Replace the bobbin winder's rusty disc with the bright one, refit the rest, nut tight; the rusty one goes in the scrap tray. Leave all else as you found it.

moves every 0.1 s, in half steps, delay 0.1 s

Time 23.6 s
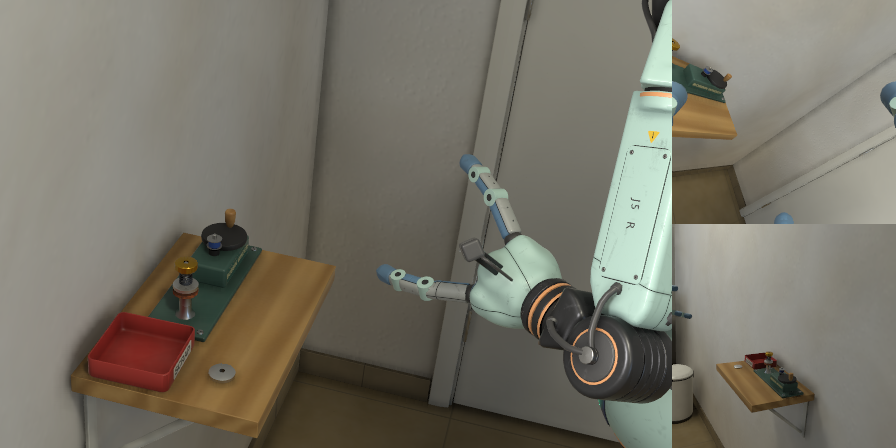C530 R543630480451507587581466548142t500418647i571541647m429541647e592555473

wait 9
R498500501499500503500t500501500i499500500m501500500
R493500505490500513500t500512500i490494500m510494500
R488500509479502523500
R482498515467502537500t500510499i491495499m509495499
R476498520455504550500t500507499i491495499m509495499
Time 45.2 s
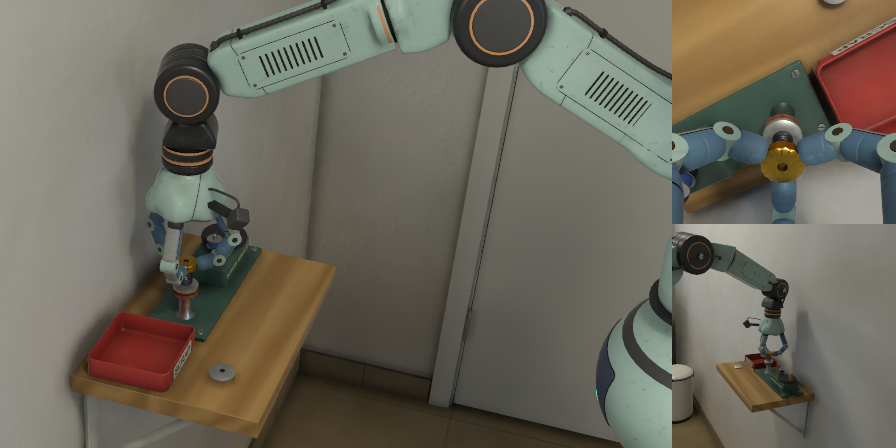C530 R470670515500600500413500451022t500480631i516509631m484509631e552580519

R499498503501396502500
R500498504501394502500
R500498504500394500500
R499498503500394500500
R499498503500394500500i487491490
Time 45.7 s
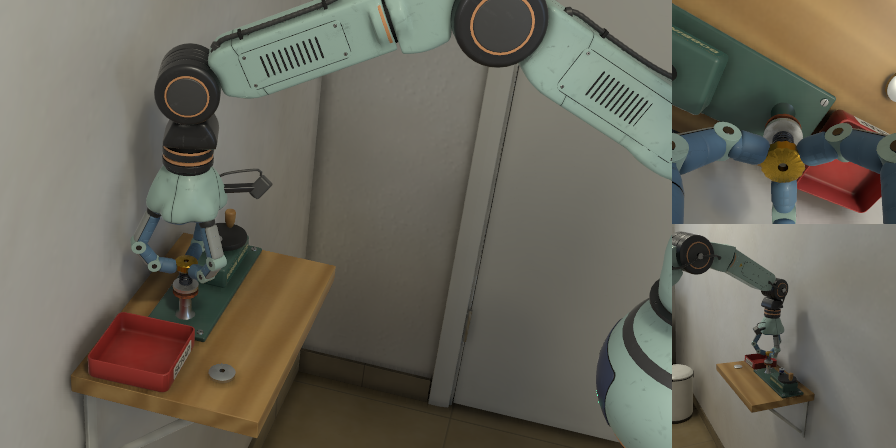C530 R470670515500600500493500400022t500481631i516510631m484509631e552580519

R499498503500394500500
R497498503500394500500
R497498503500394500500
R497498503500396500500
R497498503498398501500t500508495i489492492m512493491
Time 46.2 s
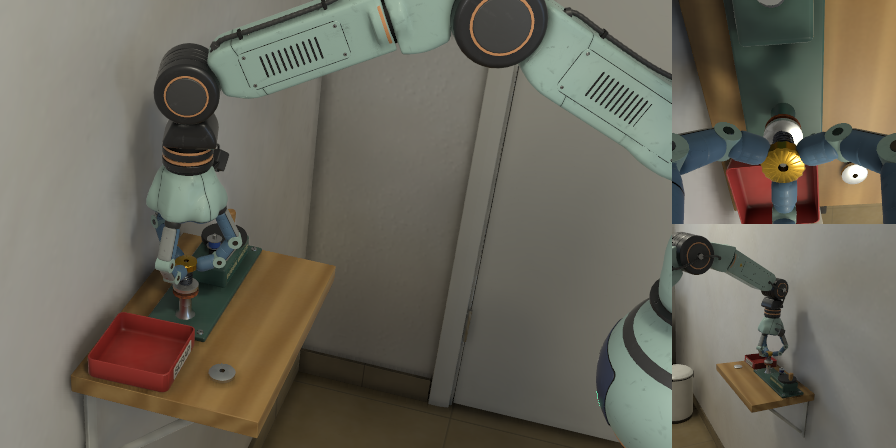C530 R470670516501600500579500438022t500481631i516509631m484509631e552580519

R497498503498426501500t500503498i495496497m506497497
R496498501501464502500t500499500i501500500m500500501
R498498501501488502500t500497500i502501500m498501500
Rt500495500i504501500m497502499
hold
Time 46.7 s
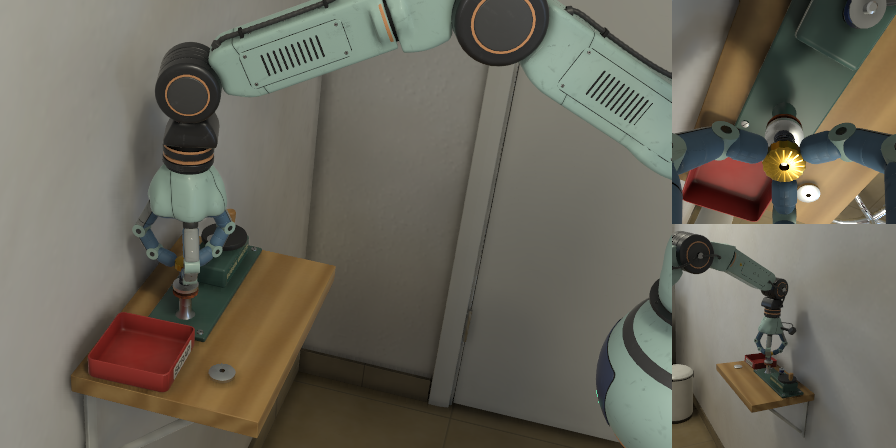C530 R470669516500600500595500470028t500478631i518511631m481511632e552580519

Rt500498500
R500500500500504500500
R500500500500536500500t500500501i501501501m499500501
R500500500499576498500t500499501i501501501m498500501
R500500500499596498500i502501501
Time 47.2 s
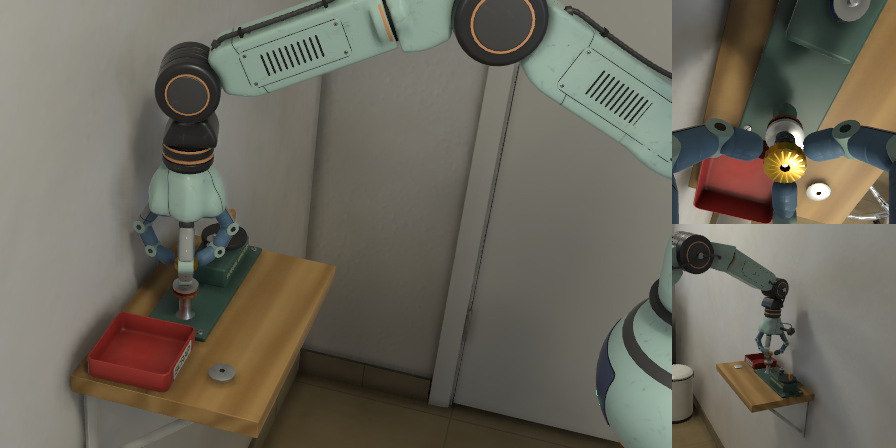C530 R470669516500600500588500453032t500475631i520512632m480512632e552580519

R500500500500602500500m499501501
R500500500500604500500t500500501
R500500500500604500500
R500500500500604500500
R500500500500604500500
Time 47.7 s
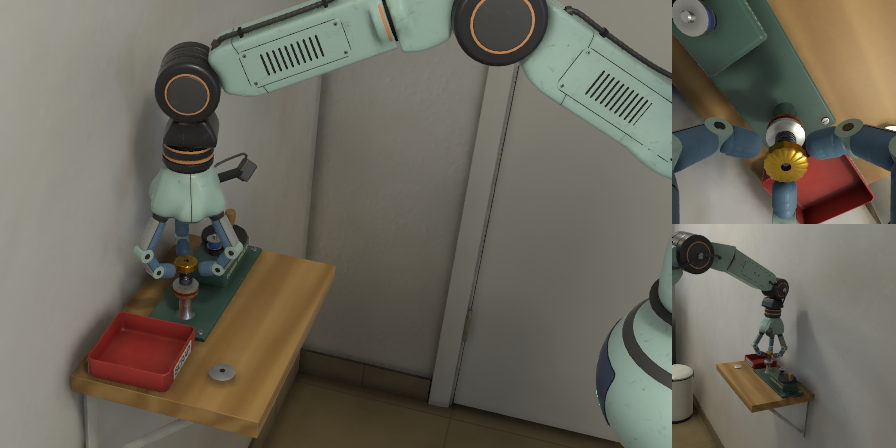C530 R470669516500600500503500400034t500475633i522512632m479513633e552580519

R500500500499602498500
R500500500499602498500
R500500500500604500500
R500500500500602500500
R500500500500602500500
